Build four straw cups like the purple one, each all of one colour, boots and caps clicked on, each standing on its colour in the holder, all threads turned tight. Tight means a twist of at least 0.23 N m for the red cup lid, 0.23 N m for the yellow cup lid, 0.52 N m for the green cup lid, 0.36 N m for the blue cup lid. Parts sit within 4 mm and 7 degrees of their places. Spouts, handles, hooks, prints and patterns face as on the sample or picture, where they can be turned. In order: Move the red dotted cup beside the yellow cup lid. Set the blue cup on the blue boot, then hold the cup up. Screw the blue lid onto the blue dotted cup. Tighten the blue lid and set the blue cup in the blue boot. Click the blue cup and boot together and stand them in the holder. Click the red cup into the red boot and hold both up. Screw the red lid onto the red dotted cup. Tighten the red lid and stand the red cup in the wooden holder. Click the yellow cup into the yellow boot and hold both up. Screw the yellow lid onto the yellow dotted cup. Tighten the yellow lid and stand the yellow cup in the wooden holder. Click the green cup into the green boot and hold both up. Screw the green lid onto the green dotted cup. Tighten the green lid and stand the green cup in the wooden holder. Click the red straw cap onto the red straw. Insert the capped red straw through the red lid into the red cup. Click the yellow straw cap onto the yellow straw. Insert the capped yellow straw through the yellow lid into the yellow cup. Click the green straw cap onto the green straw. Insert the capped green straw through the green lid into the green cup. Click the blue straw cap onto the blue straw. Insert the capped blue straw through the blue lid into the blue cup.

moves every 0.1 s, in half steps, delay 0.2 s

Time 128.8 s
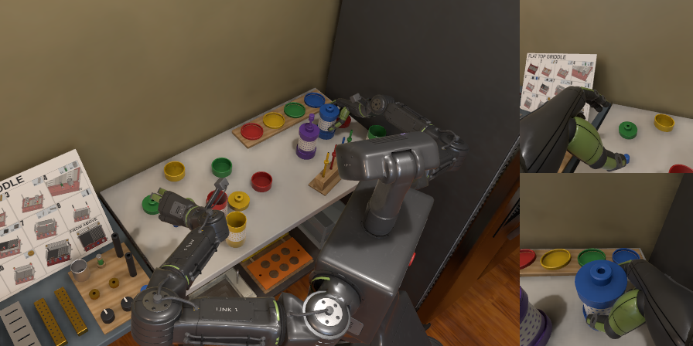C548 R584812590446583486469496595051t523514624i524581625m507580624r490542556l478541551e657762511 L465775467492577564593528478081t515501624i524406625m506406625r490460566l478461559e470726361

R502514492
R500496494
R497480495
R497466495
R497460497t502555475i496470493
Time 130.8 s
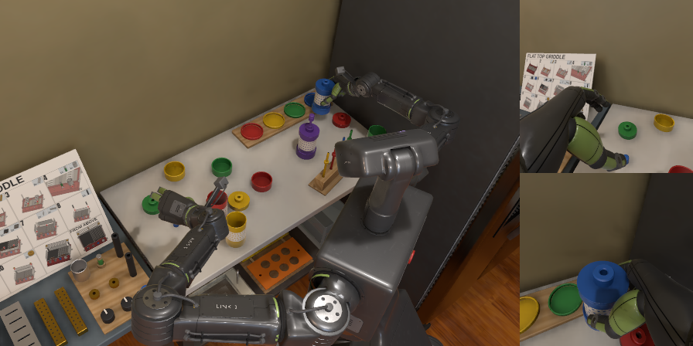C548 R579799616447584509515499599051t521515624i524581625m506580624r490543556l478541551e646743527 L465775468492577563593528478081t515501624i524406625m506406625r490460566l478461559e470726361

R488510551502530499500
R495506526502518499500
R500502508
hold
hold
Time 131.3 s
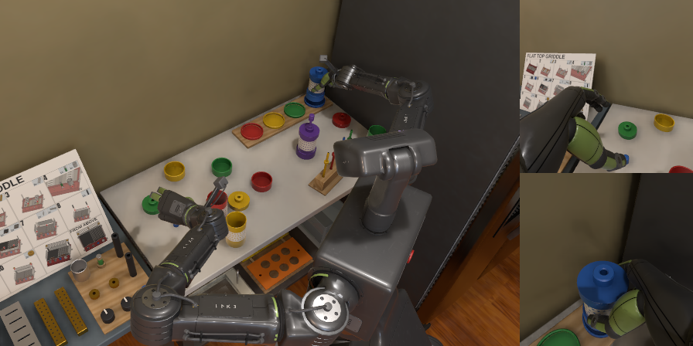C548 R576802630451584523537497593051t521515624i524581625m506580624r490543556l478541551e630735536 L465775468492577563593528478081t515501624i524406625m506406625r490460566l478461559e470726361

R501496496
hold
R501500496
R501502496
R502508494e493504502
R502512494e491506502
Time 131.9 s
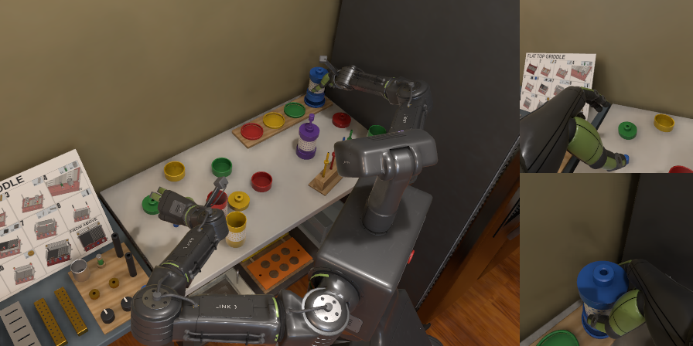C548 R576803630451584523537497593051t521515624i524581625m506580624r490543556l478541551e630735536 L465775468492577563593528478081t515501624i524406625m506406625r490460566l478461559e470726361

R502514494499500498500e493508502 Le498500501
R501512496
R501512496
R501506496
hold
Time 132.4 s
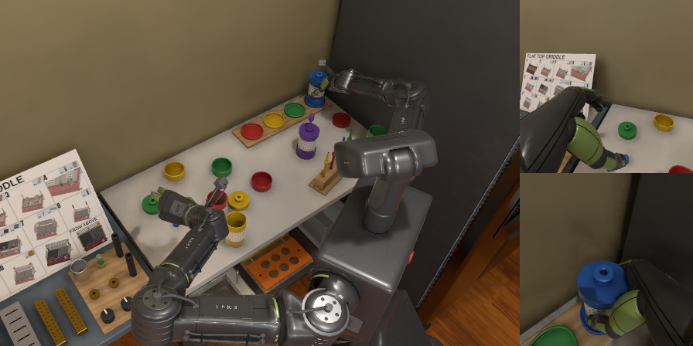C548 R576808629452585522537497593051t521515624i524581625m506580624r490543556l478541551e628737536 L465775468492577563593528478081t515501624i524406625m506406625r490460566l478461559e470726361

hold
hold
Rt502534491i498483497m499484496
R501500498500498500500t500503500i500498500m500498500
Rt500498500i500502500m500502500
R501498496500502500500t499497499i500504500m501504500
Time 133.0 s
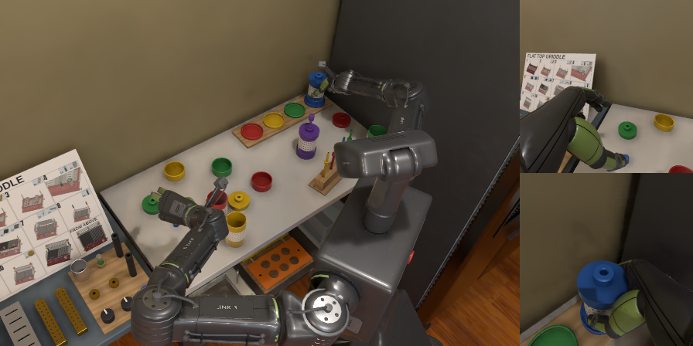C548 R577808629452585522536497593054t523513625i524582625m506580625r490543556l478541551e628737536 L465775468492577563593528478081t515501624i524406625m506406625r490460566l478461559e470726361

R506488493t498490499i500509500m500509500r500499502l500499501
R513474491t495480498i499517500m500521500l500499503
R525454486t494485500i500513500m500515501r500498506
R531440479t495494500i500504499m500505500r500499504l501499505
R534430476t497502501i500497500l500500504e557504472
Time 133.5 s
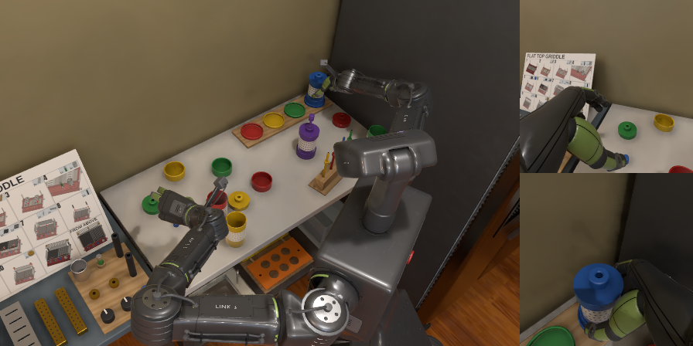C548 R579803628453585522538497593088t518495623i524598626m506599625r490541559l478540553e633737534 L465775468492577563593528478081t515501624i524406625m506406625r490460566l478461559e470726361

R528426473500496500500m500496500r500500502l500500503e552504471
R509430459501490498500t499502500r500500502l500500502
R484436444502482494500r500500502
R458442426505476491500t500501500r500500502
R441448413505470489500r500500502l500500501
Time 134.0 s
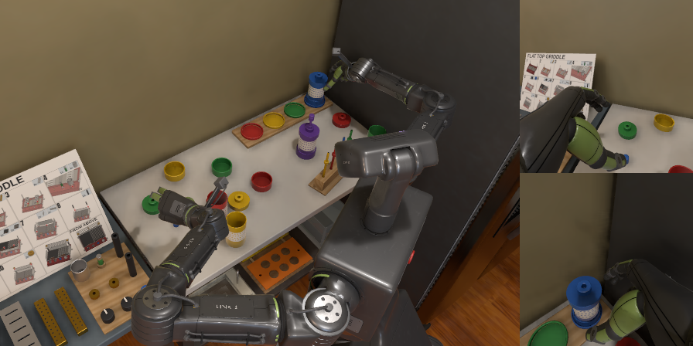C548 R583786619453586520531495595082t515498624i524596626m506595625r490541563l478540558e647739526 L465775468492577563593528478081t515501624i524406625m506406625r490460566l478461559e470726361

R432454407505466489500r500500502
R429458404505466489500
R429462404503466488500l501499501
R429464404503466488500e495500505
R428472401503466488500e489500509
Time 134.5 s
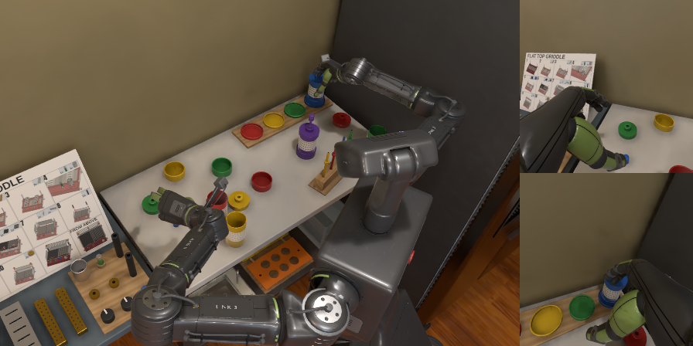C548 R566774594458590511502488599082t515498624i524595626m506595625r490541566l478540559e651739523 L465775468492577563593528478081t515501624i524406625m506406625r490460566l478461559e470726361

R428482401505464489500e484498512
R430498402505464489500e479496515
R428510401503466488500
R428520401503466488500
R428522399505464489500
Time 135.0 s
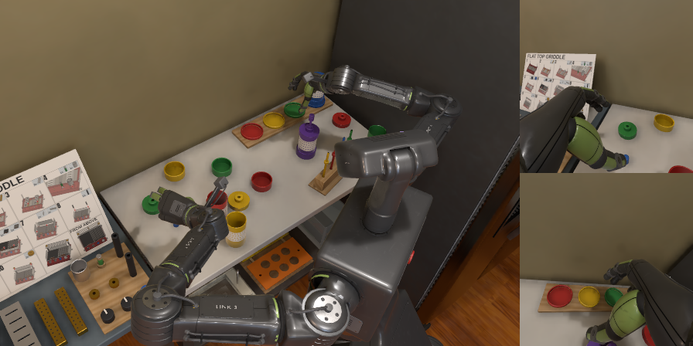C548 R547772568466594503469486594082t515498624i524595626m506595625r490540566l479539560e646738527 L465775468492577563593528478081t515501624i524406625m506406625r490460566l478461559e470726361

R428522399505464489500
R428522401506466487500
R428524401504466487500
R428522401503466488500
R428522399505466489500e405484528
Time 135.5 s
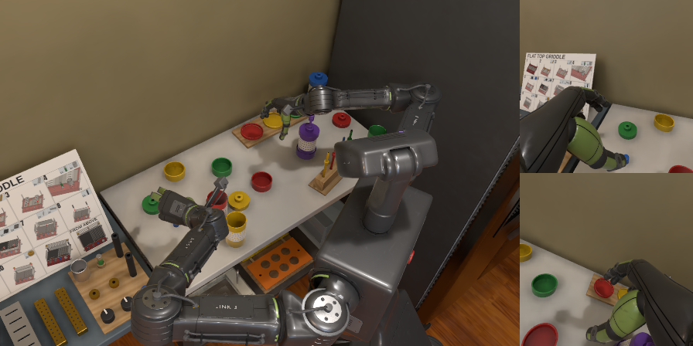C548 R528779542477597498439487578082t515498624i524595626m506595625r490540566l479539560e630734536 L465775468492577563593528478081t515501624i524406625m506406625r490460566l478461559e470726361

R430522400505466489500e396482523
R428522399505466489500
R428522399505466489500
R428522399505466489500
R430522400505466489500e380490490
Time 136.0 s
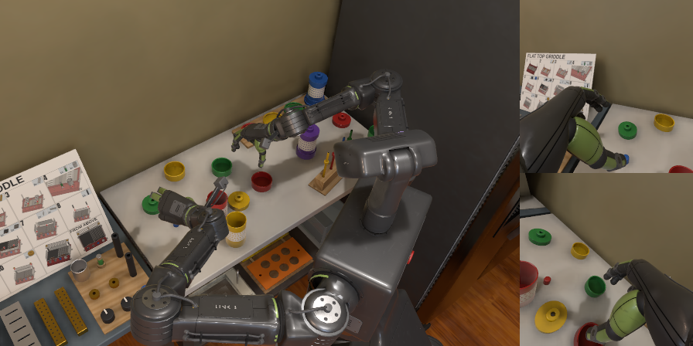C548 R507786513490599497415493552082t515498624i524595626m506595625r490540566l479539560e601730541 L465775468492577563593528478081t515501624i524406625m506406625r490460566l478461559e470726361

R433522405505466489500e385490481
R439518413505470491500e395492473
R454514433502478492500e423498477
R472508457501486496500
R489502480
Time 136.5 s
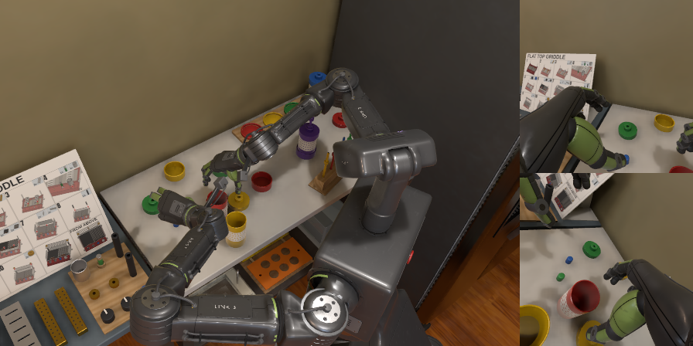C548 R491792491500600500404500528082t515498624i524595626m506595625r490540566l479539560e573729536 L464775468492577563593528478081t515501624i524406625m506406625r490460566l478461559e470726361

R498498493500498500500
hold
hold
hold
R502498499
R504500501
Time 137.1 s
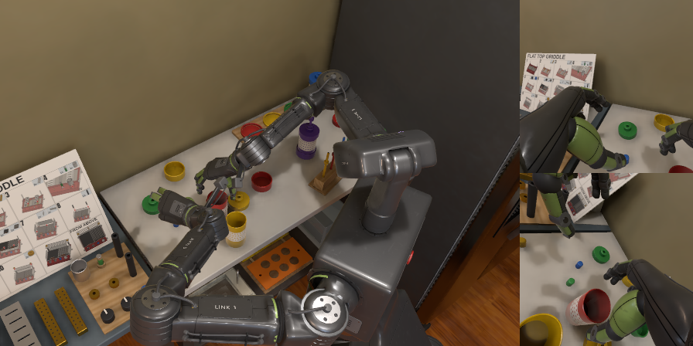C548 R490792490500600500403500526082t515498624i524595626m506595625r490540566l479539560e570729535 L465775468492577563593528478081t515501624i524406625m506406625r490460566l478461559e470726361

hold
hold
hold
R502506501t500505500i500496500m500495500
R504516501
R504532501t500505500i500496500m500495500
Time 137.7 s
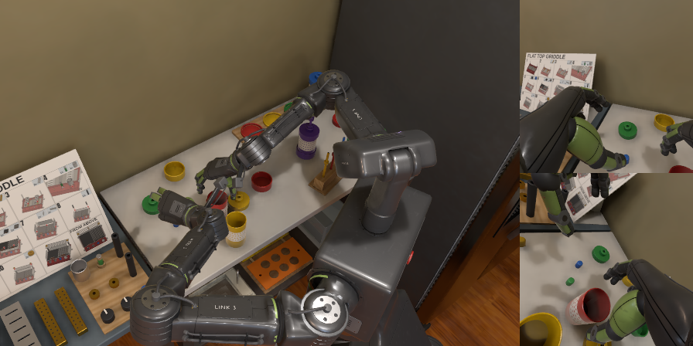C548 R490793490500600500403500526080t515499624i524595626m506594625r490540566l479539560e570729535 L465775468492577563593528478081t515501624i524406625m506406625r490460566l478461559e470726361

R502542499t500505500i500496500m500495500
R501538498t500505500i500496500m500495500
R502526499t500505500i500496500m500495500
R502512499t500505500i500496500m500495500
Rt500505500i500496500m500495500
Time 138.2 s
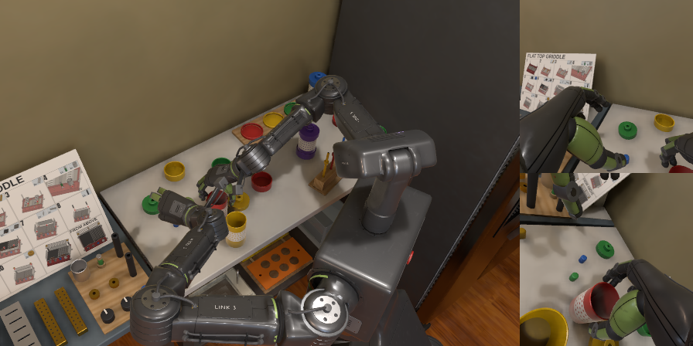C548 R491801491501600500403501526066t515507624i524588626m506586625r490540566l479539560e570735535 L464775468492577563593528478081t515501624i524406625m506406625r490460566l478461559e470726361

Rt500505500i500495500m500495500
Rt500504500i500495500m500495500
R502496501t500499500i500490500m501500500
R505482504t500511499i500495500m500495499l500500499
R512464510t502536492i499486498m500484496r500500497l500500498
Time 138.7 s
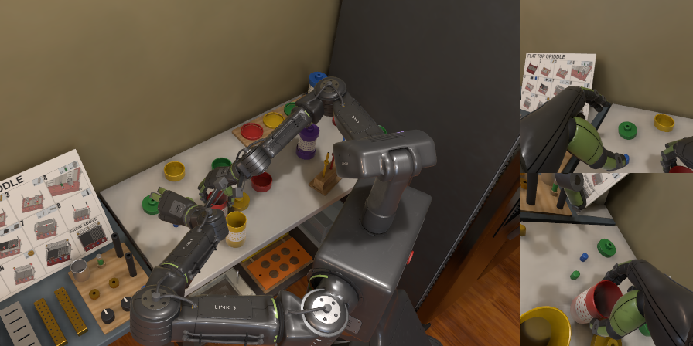C548 R491803491500600500403500526056t515511624i524582626m506581626r490540566l479539560e570735535 L465775468492577563593528478081t515501624i524406625m506406625r490460566l478461559e470726361

R526442526t506557478i497476494m499474491l501500497e538464513
R544430543t507559473i497470492m499471489r500500497
R563436563t507559472i497467491m499467488r500500497l501501497
R576456577r500500497
R584480586r500500497l500500498
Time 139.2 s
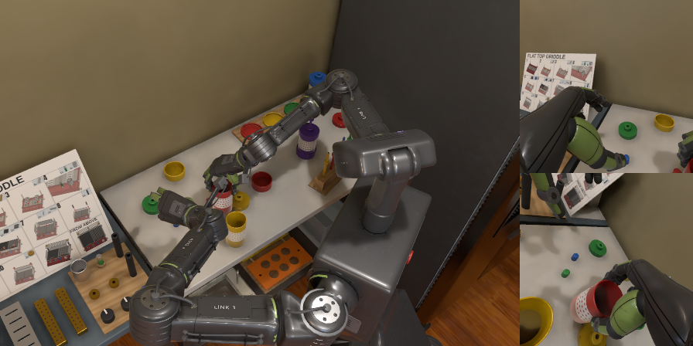C548 R497790498500600500403500526051t515515624i524581626m505580625r490540563l479539557e585728539 L464775468492577563593528478081t515501624i524406625m506406625r490460566l478461559e470726361

R586500588r500500497l500500498
R581518583t506556474i496469491m501469488l500500498
R571526574t505553478i496471493m501471490r500501497l500501498
R550528551t505550480i497472494m501473491l500501498
R529522529t504549481i498473494
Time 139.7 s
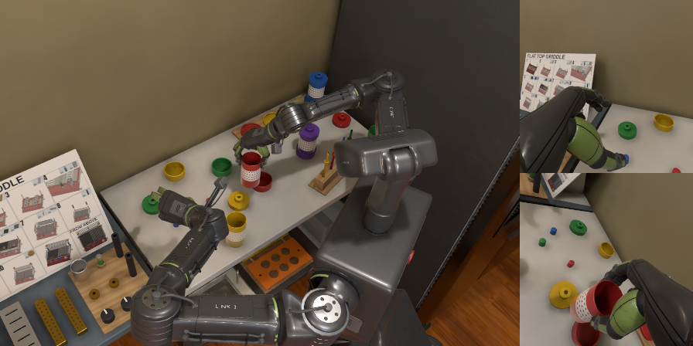C548 R519789521500600499403500526051t515514624i524581625m504580625r490540559l479540553e617732540 L465775468492577563593528478081t515501624i524406625m506406625r490460566l478461559e470726361

R512512510501500498500t504548482i498474494m501474491r499501499l500501499
R504502501l500501499
Rt504547483m501474492r500501499
hold
hold
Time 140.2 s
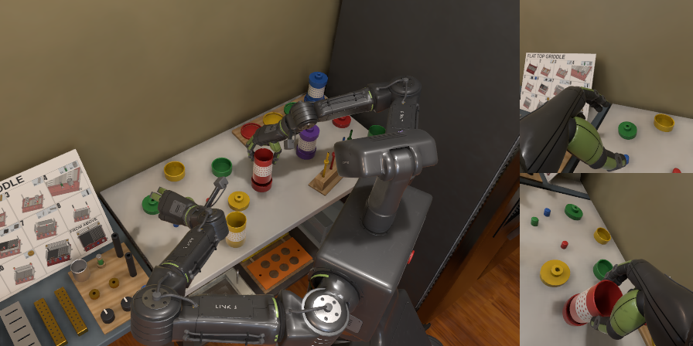C548 R525793527501600499403501526051t515514624i524581625m505580625r490542556l478542551e622734538 L464775468492577563593528478081t515501624i524406625m506406625r490460566l478461559e470726361

hold
R499496496t504548482r499501500
hold
R499496496t504550481i497473494m500473491
hold
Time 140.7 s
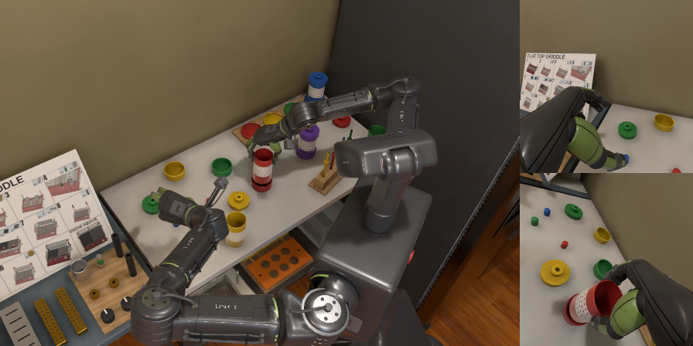C548 R525793527501600499403501526051t515514624i524581625m505580625r490543556l478542551e622734539 L465775468492577563593528478081t515501624i524406625m506406625r490460566l478461559e470726361

hold
R501504496504500501500
R502510494506500502500
R502518494
R501526496502500499500
R501532498502500499500
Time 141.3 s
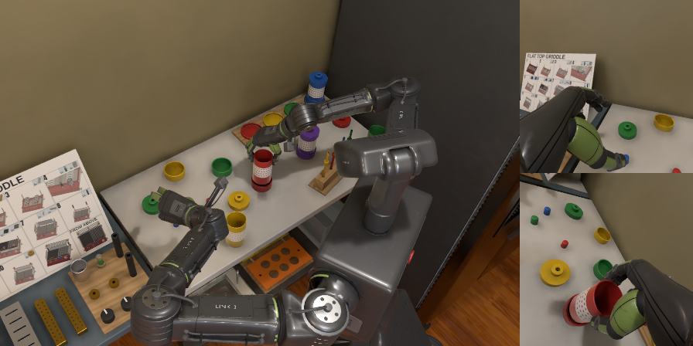C548 R525795526500600502403499526051t515514624i524581626m505580625r490543556l478542551e621734539 L465775468492577563593528478081t515501624i524406625m506406625r490460566l478461559e470726361

R501532498
R503532497e493500504
R503528497
R503534497t504551479i497472493m500472490
R503538497t506553478i498471493m500472490
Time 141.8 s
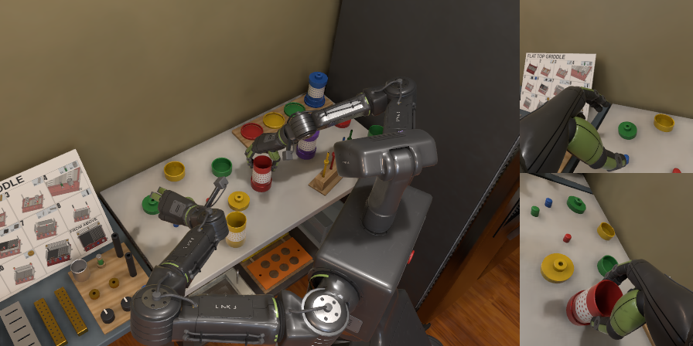C548 R524802526500600503403499526051t515514624i524581625m505580625r490543556l478542551e619735539 L465775468492577563593528478081t515501624i524406625m506406625r490460566l478461559e470725361

R505538497t507555477m500472491
R507532498t508559474i498471493m500471491
R507512498
R507494498t508558475m501472491
R507478498t508557476
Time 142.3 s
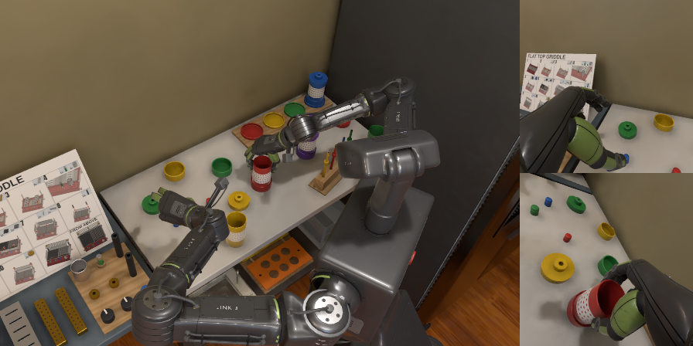C548 R524803526499600504403498526050t513513624i525579625m504579624r490543556l478542551e619735539 L465775468492577563593528478081t515501624i524406625m506406625r490460566l478461559e470726362

R505464497t507555477i497472493
R504468495t507554479i496474494m501473491
Rt506552480i496475494m501475491
Rt506550481i496476494m500475492
Rt506549482m500476492
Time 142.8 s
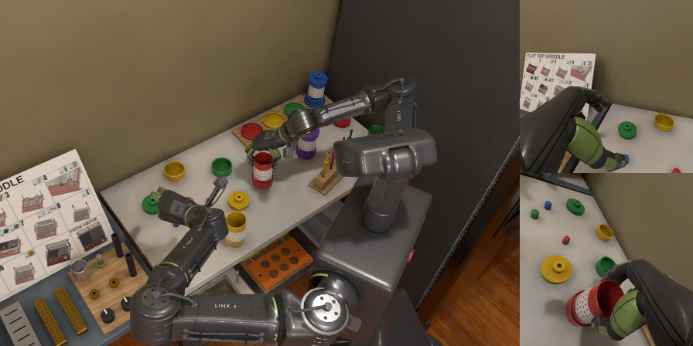C548 R525798526501600503403500526051t514513624i525579625m505579625r490543556l478542551e621734539 L465775468492577563593528478081t515501624i524406625m506406625r490460566l478461559e470725361

Ri497476495
Rt505550481m501475492
R499496498t505551481i497475494 Lt500503500i500496500m500496500
R492490492497496503500 L502494501497506495500
R480482482492490506500 L500492508493512488500
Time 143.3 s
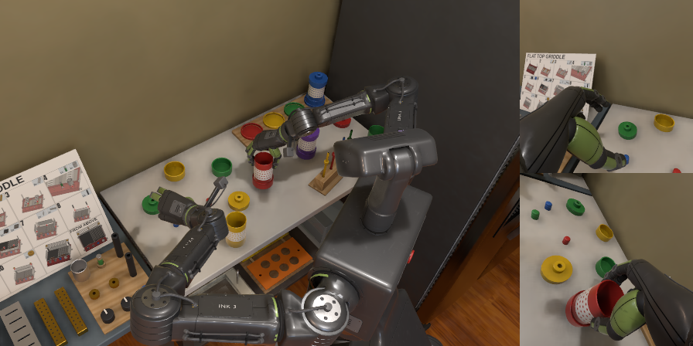C548 R525798526501600503403500526051t514513624i525579625m505579625r490543556l478542551e620734539 L465775468492577563593528478081t515501624i524405625m506406625r490460566l478461559e470725361

R463468469486480513500 L497486518488520476500e506462500
R448456456481472517500e474488505 L499482525485530465500e511442505
R446454456479470517500 L499478525487532463500
R449458459481472516500 L500476523488528468500e509462521
R452462462481476516500 L500480523488524470500e500498523
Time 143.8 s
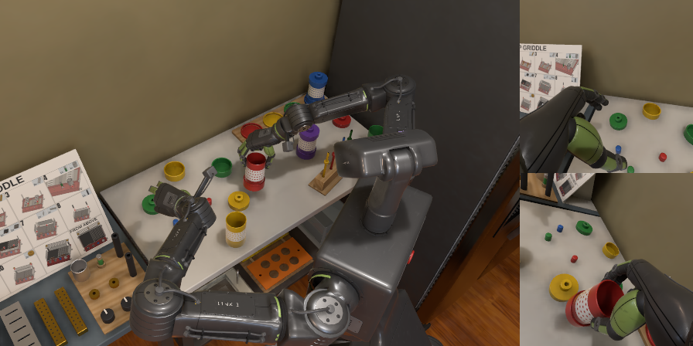C548 R515791519491599490401492510051t514513624i525579625m505579625r490543556l478542551e616732540 L465773472519582555591506459088t515504624i524402625m506402625r490460566l478461559e472715362

R450460457479474515500 L501480525486526467500e491536533
R442456453479470517500 L501482527485532465500e488564544
R435452449476468520500 L502482530486536461500
R430448445473464522500 L504482530485536458500
R430446445473464522500 L505482528487532463500
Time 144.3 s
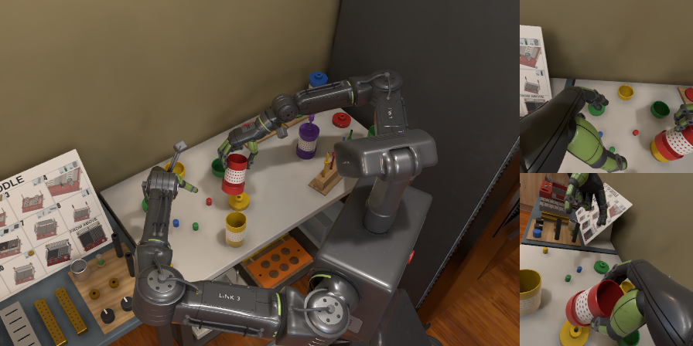C548 R500780507483593469403478487051t514513624i525579625m505579625r490543556l478542551e603732541 L465768479554576535575474440088t515504624i524402625m506402625r490460566l478461559e470723373

R434448446473464522500 L505486520491524473500
R444456453478470519500 L504490509496514484500
R460468464484480514500
R478480475492488508500
R493490488
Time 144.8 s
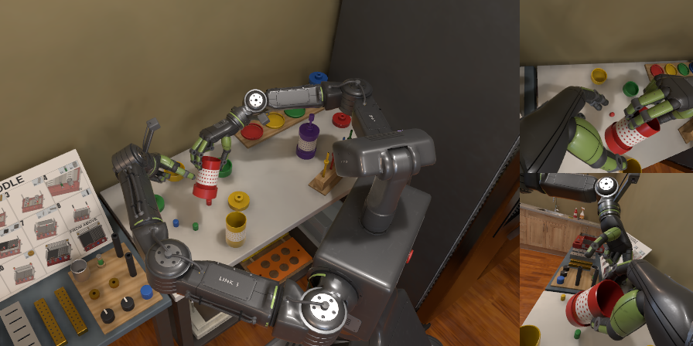C548 R482768494481580443416456467051t514513624i525579625m505579625r490543556l478542551e584741539 L467765485578561514551451429088t515504624i524402625m506402625r490460566l478461559e473728390

R501496496498500501500
R502498499i498476494
hold
hold
hold
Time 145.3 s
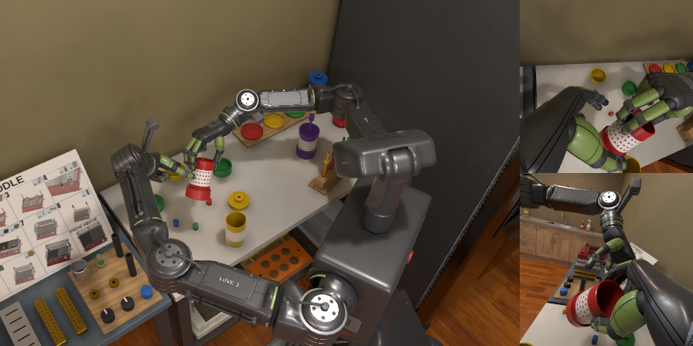C548 R480766492480577440419453466051t514513624i526579625m506579625r490543556l478542551e583743539 L467764485577562514552452429088t515504624i524402625m506402625r490460566l478461559e473728389

Rt505550482i496477495m499475492 L507502496t500493500i500505500m500505500
L515508498
Rt506549483i496478495 L524516503t500493500i500505500m500505500
L532524503t500494500i500505500m500505500
L538528504t500494500i500505500m500505500
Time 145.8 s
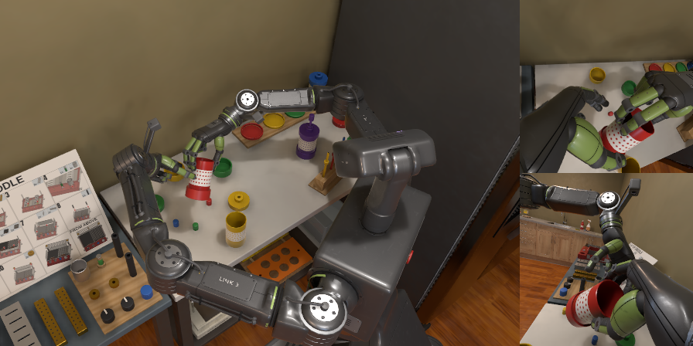C548 R480766492480578440419453466051t513513624i525579625m505579625r490543556l478542551e583743539 L469766485577562515552452429077t515498624i524406625m506406625r490460566l478461559e473729389

L539528502t500494500i500505500m500505500
L531522502t500494500i500505500m500505500
Rt506550482i497477495 L523516500t500495500i500505500m500505500
Lt500500501i500505500m500505500
L505500497t500501500i500505500m500505500
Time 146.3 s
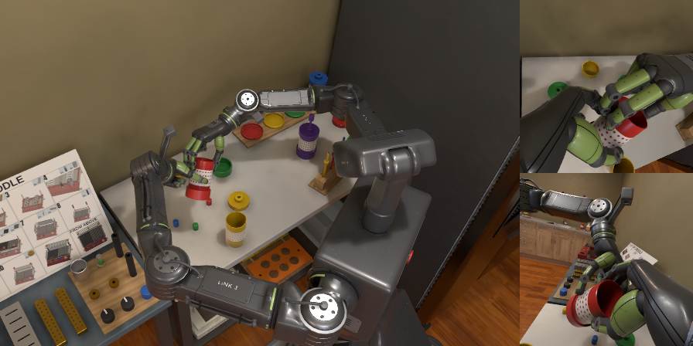C548 R480766492480578440419453466051t514513624i525579625m504579625r490543556l478542551e583743539 L477773487577562515552452429062t515490624i524414625m506413625r490460566l478461559e472732387

Li500505500m500505500
Lt500501500i500505500m500505500
Li500505500m501500500
Lt500498500i501500500m500501500
Lt502474497i499510499m500511497r500500498l500499499
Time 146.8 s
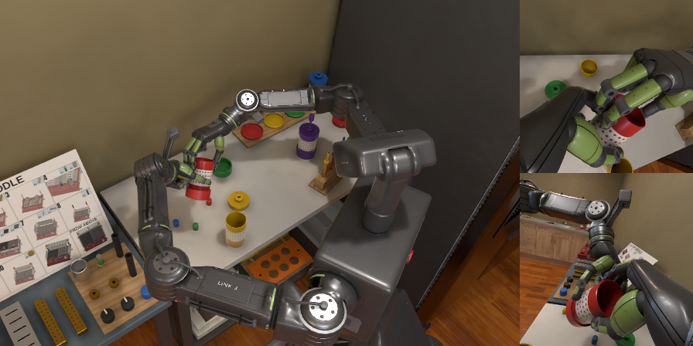C548 R480766492480578440419453466051t514513624i525579625m504579625r490543556l478542551e583743539 L478774487577562515552452429057t515492624i524421625m506420626r490460566l478461559e472732387

R501498498502498501500t502530494i498487498m501486497 Lt504452487i498522495m499523493r500500497l501499498
Rt500503500i500499500m500498500 Lt507440474i497532490m499531488l501499497
R501498496500498500500t500498500i500502500m500502500 Lr500500497
R503498497500500500500t500497500i500504500m500504500 Lt507440472i497534489m499533487r500500497l500500498
R504494501500502500500t501490499i500509500m500509500r500499502l500499501 Ll500500498
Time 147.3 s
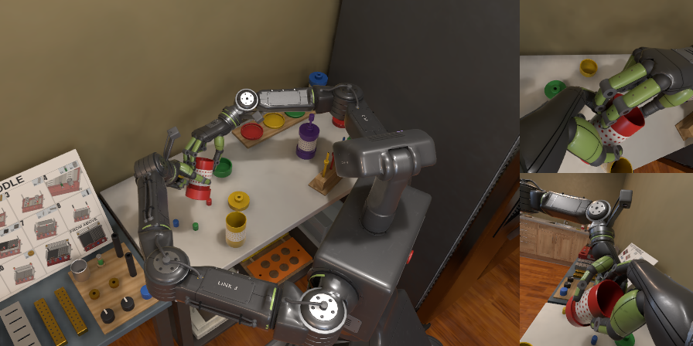C548 R480766492481578440419453465054t514511624i525580625m504580625r490543556l478542551e582743539 L479774487577562514552452429051t515487624i524422625m506421625r490460563l479460557e472732387

R506484508t501480499i499521500m501522500l500499504 Lr500500497l500500498
R510470517t501480499i499521499m501524500r500498506l500499503
R514456531t500489500i499511500m501513500r500499504l501499505e507474504 Li497533490r500499497l500499498
R525454544501504496500m501502500e523472506
R543464555504512495500t500502501r500500502l500500503e547480509
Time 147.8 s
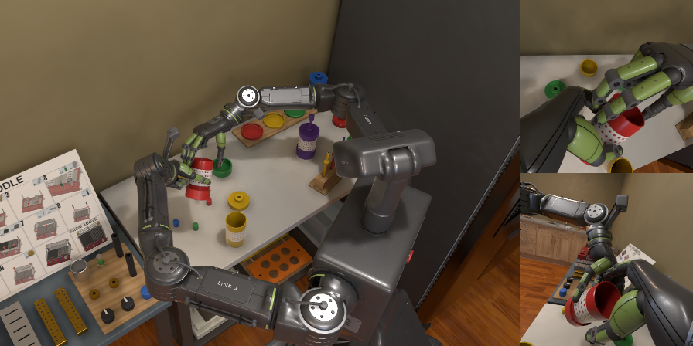C548 R482762495480578440419453465096t515490624i524603625m505604625r490541560l478540554e585740540 L478774487577562515552452429051t515488625i523422625m505421625r490460559l479460554e472732387

R563480565507520491500r500500502l500500502e574480510 Lt506440472r500499498l500499498
R581496574508526488500r500500502e593480507
R589508576508530486500r500500502l501500501e602486499
R593514578508532486500r500500502l501500501e602492493 Lr499499499
R591512577508532486500e595494485
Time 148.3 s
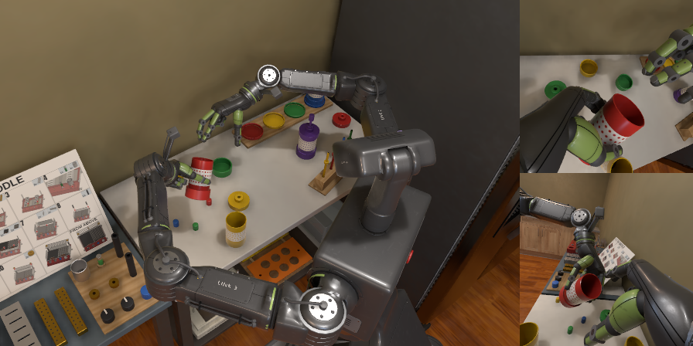C548 R497757513477582447411461478095t515491624i524600626m506603626r490541564l478540558e606734541 L479774487577562515552452429051t515488625i523422625m505421625r490458556l478458551e472732387

R591514577509532484500l500499501
R591514577509530484500
R593514578509532484500
R591512577508532486500
R592512579508532486500
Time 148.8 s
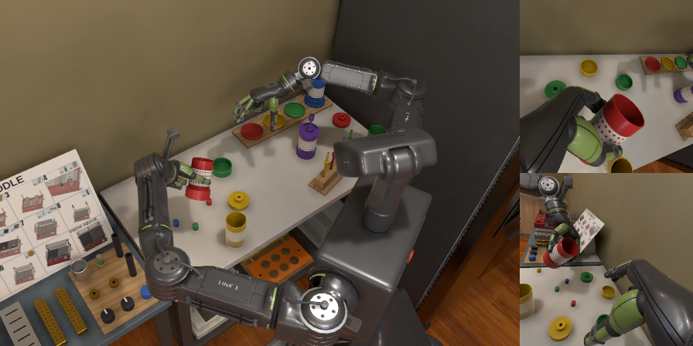C548 R521761536475589461403474504095t515491624i524600626m506603626r490541565l478539560e631734535 L478774487577562515552452429051t514488625i523422625m505421625r490458556l478458551e472732387

R592514579509532484500
R590514579511532484500e549504474
R589516576511532484500e542506474
R589518576508532486500e536504477
R587526574508530486500e531500479
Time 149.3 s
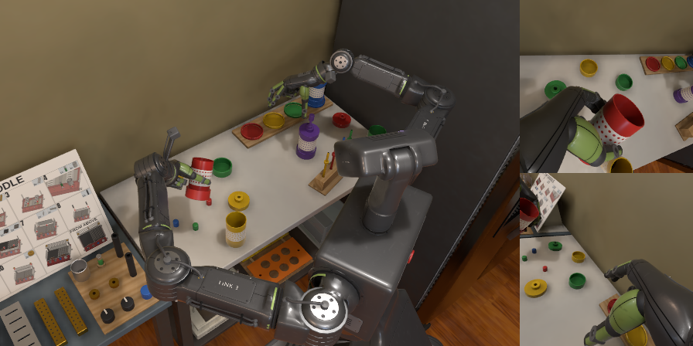C548 R546766558478594476406486532095t515491624i524600626m506603626r490541565l478539560e646734527 L479774487577562515552452429051t514488625i523422625m505421625r490458556l478458551e472733387

R582542570508528486500e523498484
R577558567508528486500e518498488
R572568563508526488500e515500490
R570574561508526488500e508500494
R568576560508524488500
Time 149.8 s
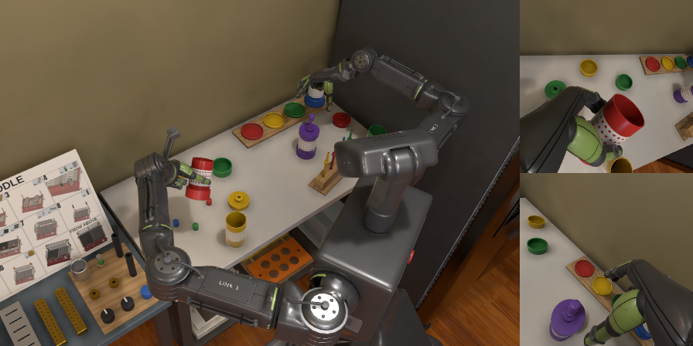C548 R571780581486598488418495558095t515491624i524600626m506603626r490541565l478539560e653734522 L479774487577562515552452429051t514488625i523422625m505421625r490458556l478458551e472732387

R570576561508524488500
R570576561508526488500
R567576558507526490500
R563572557507524490500
R555560548507520491500 Lt505440472m501532488r500499500
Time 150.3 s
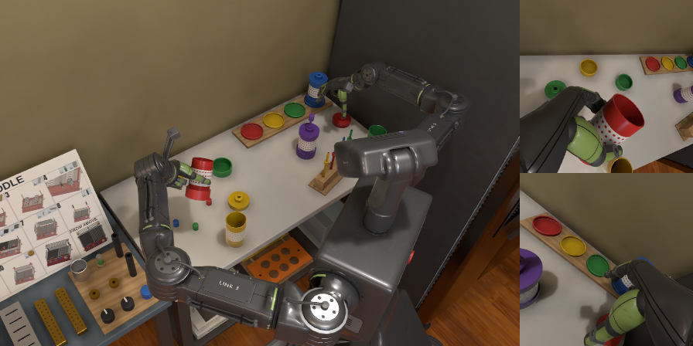C548 R590802598495600496434500575095t515491624i524600626m506603626r490541565l478539560e651734523 L479774487577562515552452429051t514488625i523422625m505421625r490458556l478458551e472733387

R538540533506514493500
R522522519505508495500 L501498496
R509506505
Lt513440472
hold
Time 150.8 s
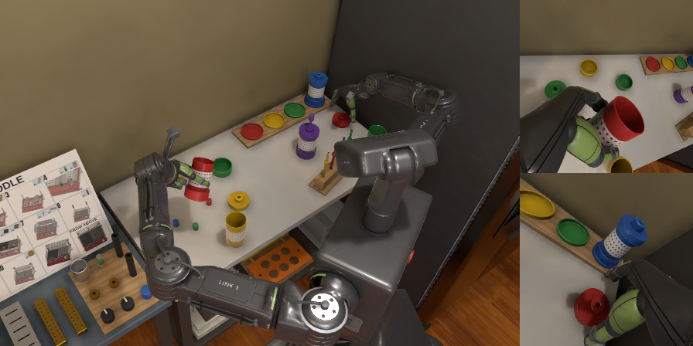C548 R599812607500600500442500582095t515491624i524600626m506603626r490541565l478539560e648735526 L479774487577562515552452429050t506487624i524424625m509421626r490457556l478458551e472733387

Lt517440473m496533487
hold
Lt517440472
hold
hold
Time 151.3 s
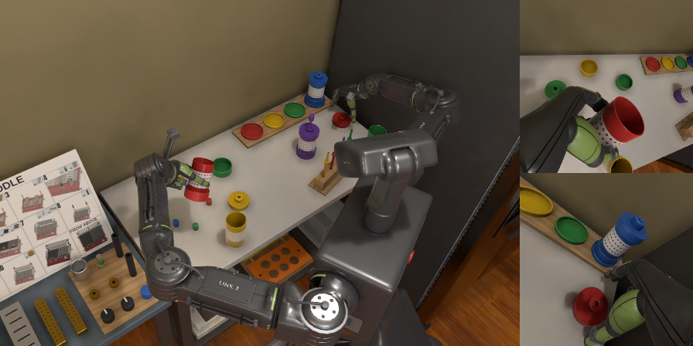C548 R599812607500600500442500582095t515491624i524600626m506603626r490541565l478539560e648735526 L479774487577562515552452429050t510488624i524424625m508421626r490457556l478458551e472733387

hold
hold
Lt510439471m497531488
R501498496t500506500i500499499m500496499
R499504496i500499499
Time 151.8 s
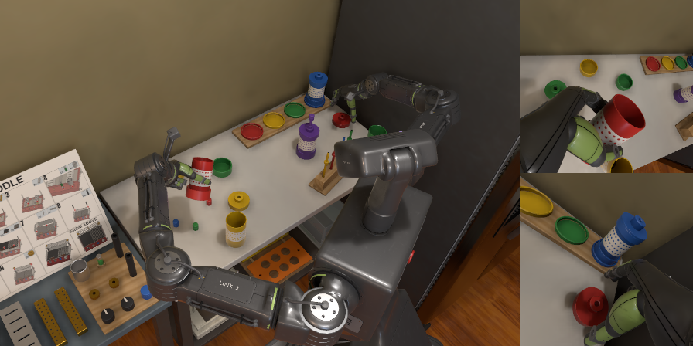C548 R599812607500600500442500582095t515491624i524600626m506603626r490541565l478539560e648735526 L479774487577562515552452429051t515489625i524424625m508422625r490457556l478458551e472733387

R500512494t500505500i500500499m500495500
R500526494t500505500i500503498m500494500 Lt503439471m501528488
R502536494t500506500i500504498m500494500
R499532496i500504498m500495500 Lt500439471
R501522498500502500500t500505500i500509498m500495501
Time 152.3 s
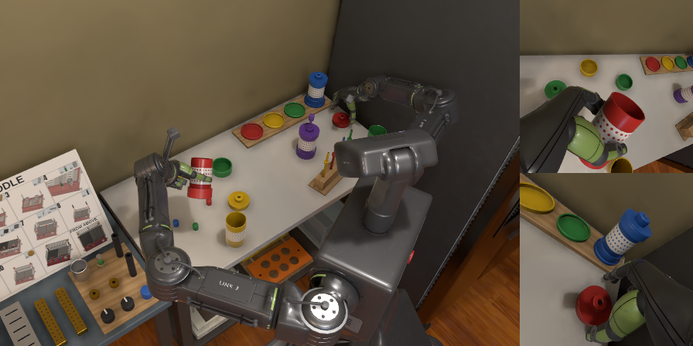C548 R599817606500600500442500582081t515499624i523595627m506596625r490541565l478539560e646735527 L479774487577562515552452429050t522488625i522423625m504424625r490457556l478458551e472733387

R499510498t500505500m500495500
R501500496t500505500m500495500
Rt500505500m501495500 Lt501439471
Rt500505500m501495500
Rt500501500i500501500m500499500
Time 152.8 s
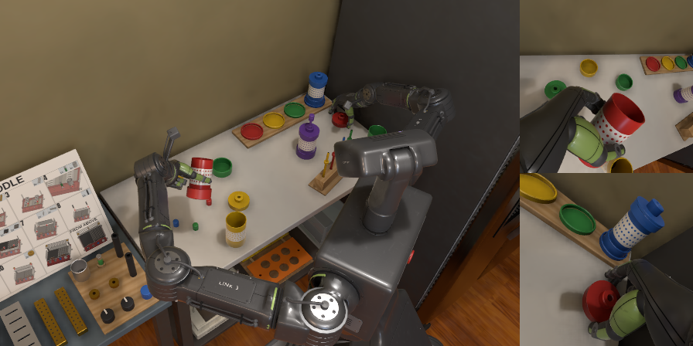C548 R599821606500600500443500582073t515507624i523602626m506588625r490541565l478539560e644736528 L479774487577562515552452429051t518489625i522423625m505423625r490457556l478458551e472733387

Rt500513499i500496501m500494499r500500499l501500499
Rt501524498i500490503m499489499r500500497l501500497
Rt502530496i500487503m500485498
Rt501526496m500483497r500500497
R499498496500498500500t500525495i500492501m500478496r500500497l501501497 Lt510440472m500532487
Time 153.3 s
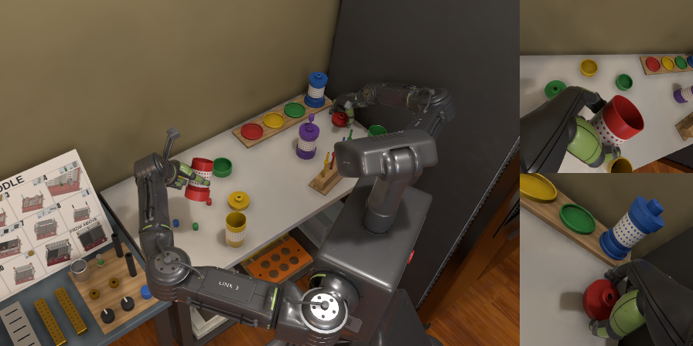C548 R599821606500600500443500582065t516512624i523596627m506589625r490541564l479539558e644736528 L479774487577562515552452429051t511488624i523423625m505421625r490457556l478458551e472733387

hold
Rr500500497
Ri499495500m500478496r500501497l500500498
R500488494
R494474490499498502500r500501497l500500498
